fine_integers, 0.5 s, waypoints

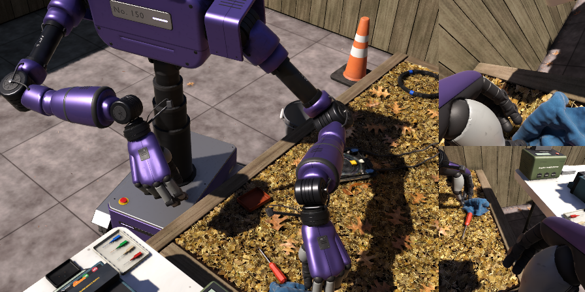R 501 333 747, -37 26 -89, 81 56 -17, 49, tips 26 44 218, 41 120 219, 11 120 219, -17 70 116, -37 69 104. L 587 874 596, -2 -1 -100, -73 -68 2, 31, tips 27 -53 218, 42 -111 219, 11 -111 219, -17 -70 115, -37 -69 104. Camera 1665 1085 2066, -69 -35 -63, -45 89 0
50083,33340,74714,-12873,-23450,-689,4929,2620,4414,21761,4133,11957,21901,1104,11969,21880,-1736,7017,11559,-3703,6864,10443,58660,87396,59645,28690,-12421,-153,3140,2657,-5329,21754,4184,-11125,21929,1060,-11054,21917,-1717,-7031,11518,-3748,-6866,10397

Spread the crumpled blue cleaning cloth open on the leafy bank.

50082,33349,74682,-12767,-23494,-658,4968,2658,4451,21755,4139,11979,21906,1108,11989,21887,-1748,7012,11568,-3716,6820,10476,58608,87357,57858,28692,-12467,-109,3182,2667,-5289,21764,4188,-11130,21933,1059,-11076,21927,-1756,-7036,11478,-3708,-6873,10446
